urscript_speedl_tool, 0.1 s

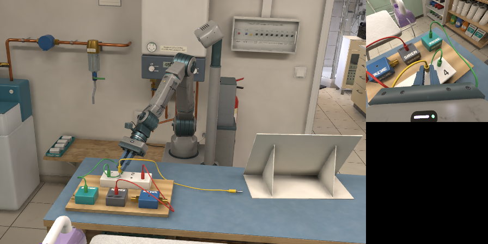R -220 745 1397, -43 65 -63, -83 0 56, 12. Base. Camera 1705, 1 36 93, 100 -4 0

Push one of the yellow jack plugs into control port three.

speedl(in_tool([-0.048, 0.000, 0.042, 0.00, 0.00, 0.00]), a=5)
rq_move(255)
set_base([0.000, 0.000, 0.00])
